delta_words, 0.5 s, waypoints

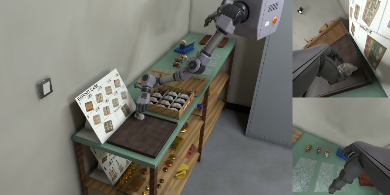R 527 736 2343, 0 100 0, -69 0 72, 96, tips 15 -12 123, 26 105 124, 5 106 125, -16 106 122, -40 102 103. L -40 1039 1540, -5 99 -16, 28 17 95, 14, tips 13 -27 124, 22 -68 125, 5 -43 71, -11 -40 63, -27 -38 57. Base. Camera 1081, 0 51 86, 100 0 0

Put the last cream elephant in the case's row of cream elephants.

R right 0t500500500 L right 7 up 62 away 16 cw 8 close 14t504480494i498520493m500500495r500499495l500500497 B500500500
